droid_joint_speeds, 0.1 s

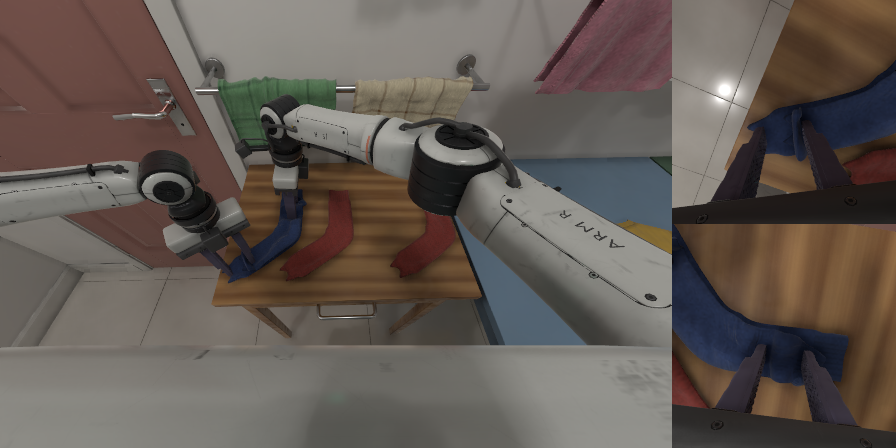R joints 81 -17 -97 36 -88 77 -38, 524 119 838, -1 9 -100, 100 3 -1, 44. L joints 82 58 -100 120 83 -77 98, 357 226 837, -7 -5 -100, 57 -82 0, 44. Torso joints 367. Base. Head 0 56. Camera 141 0 1324, 56 0 -83, 0 -100 0

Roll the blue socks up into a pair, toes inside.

[-0.01, -0.01, 0.00, -0.05, 0.01, 0.00, -0.04, 0.63, 0.00, 0.00, 0.00, 0.01, 0.00, 0.00, 0.01, 0.61, 0.000, 0.000, 0.000, 0.00, 0.00, 0.00]
